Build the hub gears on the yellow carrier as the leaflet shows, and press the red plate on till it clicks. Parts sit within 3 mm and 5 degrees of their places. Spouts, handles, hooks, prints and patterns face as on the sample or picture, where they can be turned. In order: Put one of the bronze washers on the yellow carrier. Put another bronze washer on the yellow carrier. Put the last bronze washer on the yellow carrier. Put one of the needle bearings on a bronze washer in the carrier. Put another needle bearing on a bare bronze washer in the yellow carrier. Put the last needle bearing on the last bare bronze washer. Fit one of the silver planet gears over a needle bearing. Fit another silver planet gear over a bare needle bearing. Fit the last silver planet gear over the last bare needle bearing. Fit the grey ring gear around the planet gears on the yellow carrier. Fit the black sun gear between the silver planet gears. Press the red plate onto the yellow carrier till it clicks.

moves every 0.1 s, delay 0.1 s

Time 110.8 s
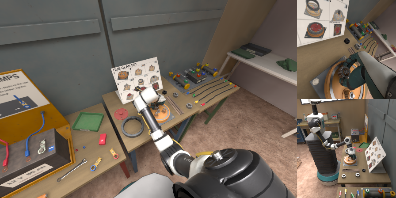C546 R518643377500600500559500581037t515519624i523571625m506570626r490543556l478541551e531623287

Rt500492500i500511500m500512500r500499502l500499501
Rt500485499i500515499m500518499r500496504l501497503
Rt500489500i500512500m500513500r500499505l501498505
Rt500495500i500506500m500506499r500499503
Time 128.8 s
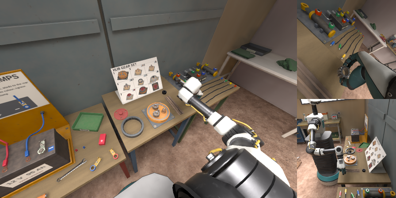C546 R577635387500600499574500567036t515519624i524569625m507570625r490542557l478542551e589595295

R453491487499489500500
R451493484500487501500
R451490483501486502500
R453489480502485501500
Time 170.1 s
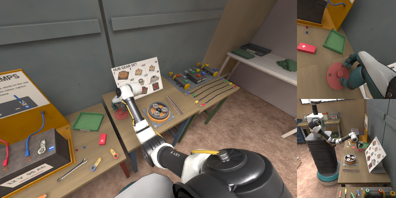C546 R458644368500600500405500530036t515520624i524572625m506572625r490540566l478539559e511615292

R500514499i500495500m500495500
R500511499t500503500i500495500m500495500
R500507499t500503500i500495500m500495500
R500504499t500504500i500495500m500495500
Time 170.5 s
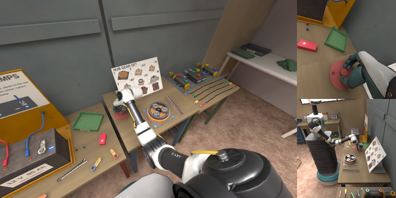C546 R458650368500600500405500530027t515524624i524566625m506566625r490540566l478539559e512617291

Ri500495500m500495500
Rt500504500i500495500m500500499
Rt500504499i499497499m500497499
Rt501516495i498492497m500492496r500500497l501500498
Rt502526491i498487495m499486494
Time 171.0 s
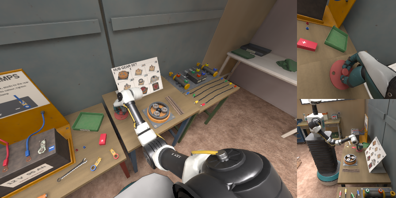C546 R458651368499600500405499530020t515527624i524562626m506563625r490540566l478539559e512617291

R500498499i498487495r500500497l501501497
R500495499t501518494i498490496m499490496r500500497
R500491499r500500497l501500498
R499483499t502520494m500490496r500500497l500500498
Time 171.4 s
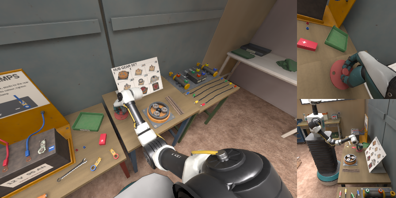C546 R458651367500600500405500530017t515529624i524561625m506562625r490540563l479540556e512617291

R499476499t502523492i498489496m500489495r500500497l500500498
R499473499t502525490i498487495m500487494l500500498
R500477499t502527490i498486495r500501497l500501498
R499485499l500501498
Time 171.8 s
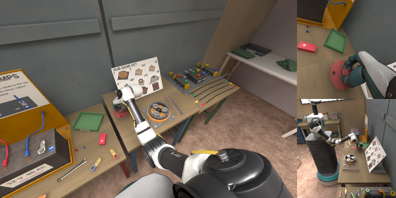C546 R458644367499600500405499530017t515529624i523561625m506562625r490540560l479540554e511616292

Rm499486494l500501498
hold
R500497499r500501499l500501499
hold
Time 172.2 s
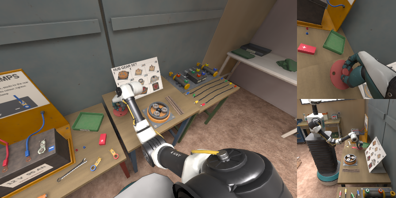C546 R458641367500600500405500530017t515529624i523561625m506562625r490541557l478541552e511615292

hold
Rr499501499
R500497498
hold
hold
R500496499
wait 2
R501487499
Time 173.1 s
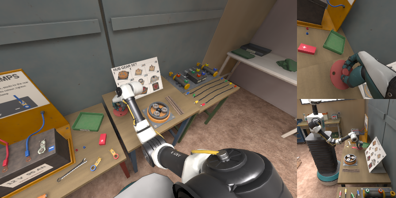C546 R458641367500600500405500530017t515529624i523561625m505562625r490542556l478542551e511615292

R505476499500501500500
R516467499500505500500
R528466499500510500500
R542475500500514500500
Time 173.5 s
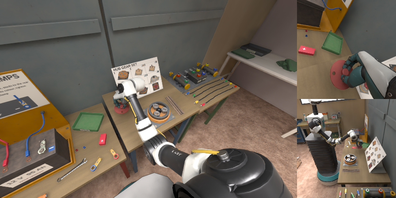C546 R463632367499600500406500534017t515529624i523561625m505562625r490542556l478542551e513615294

R550485500500516500500
R554493500500517499500
R554493500500518499500
R554494501500518499500
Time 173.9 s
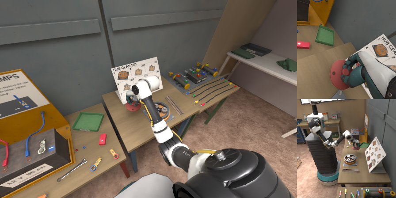C546 R480627368499600500415499553017t515529624i523561625m505562625r490542556l478542551e529619294

R554494501500518500500
R554494500500517500500
R554494500500517500500
R552499500500517500500
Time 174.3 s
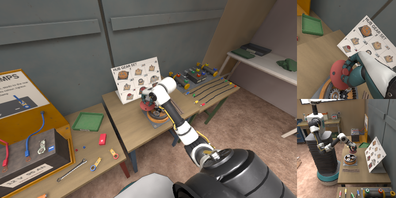C546 R503626368500600500431499572017t515529624i523561625m505562625r490542556l478542551e557617293

R546505500500516500500
R530512499499510500500
R514514499500505500500
R504510500
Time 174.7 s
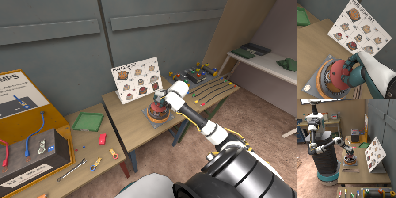C546 R521630369499600500447500585017t515529624i523560625m505562625r490542556l478542551e585603290

R501502500500501499500
hold
hold
hold
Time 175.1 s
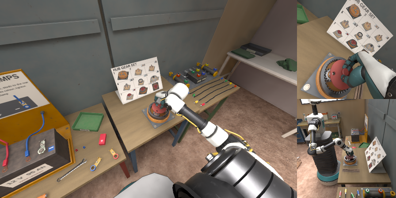C546 R522632369500600500449500586017t515529624i523560625m505562625r490542556l478542551e585603288

R498501499
R498504499
R498505499
R499503499
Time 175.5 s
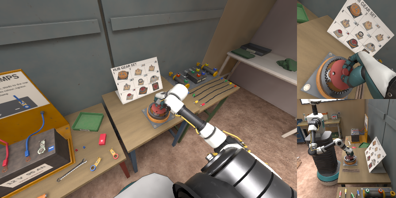C546 R522634369500600500449500586017t515529624i523560625m505562625r490542556l478542551e584605288

R499502499
R500501499
hold
hold
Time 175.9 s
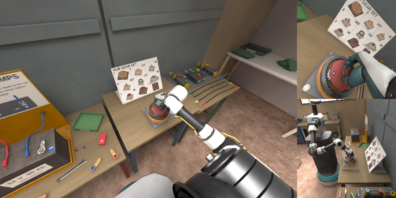C546 R522636369500600500449500586017t515529624i523561625m505562625r490542556l478542551e583606287

R499497499
hold
hold
hold
R499499499
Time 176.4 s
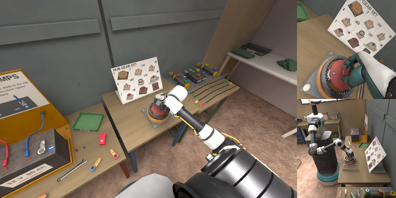C546 R522636369500600500449500586017t515529624i523560625m505562625r490542556l478542551e583607286

R499502499
R499504499
R500507498
R500511498
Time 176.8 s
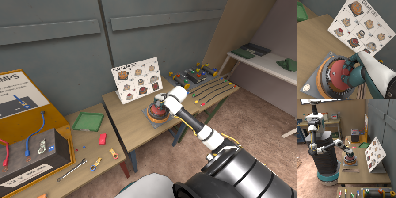C546 R522637369500600500449500586017t515529624i523560625m505561625r490542556l478542551e582608286

R500515499
R500516499
R500514499
R500509499
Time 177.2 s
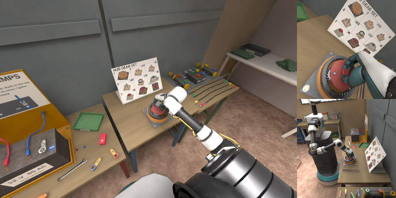C546 R521637371500600502448499586017t514529624i523560625m505561625r490542556l478542551e581608287

R501503499
R500500498499501500500
R500498498
R500496498
